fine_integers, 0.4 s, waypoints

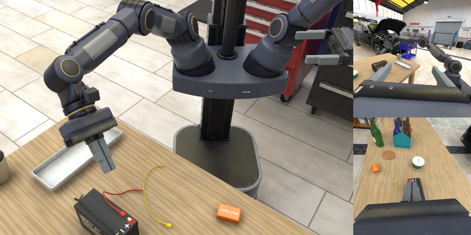R 747 -349 220, 60 45 -66, 72 -66 21, 2. L 453 121 353, -4 -100 -7, -100 4 0, 110. Camera 1191 -189 779, -74 -2 -68, -3 100 0
74676,-34934,21996,-24440,-12158,-12204,200,45321,12138,35301,12250,-12847,11462,11000

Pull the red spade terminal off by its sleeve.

76688,-34223,13258,-24948,-8745,-11079,1710,45313,12136,35308,12255,-12847,11464,11000
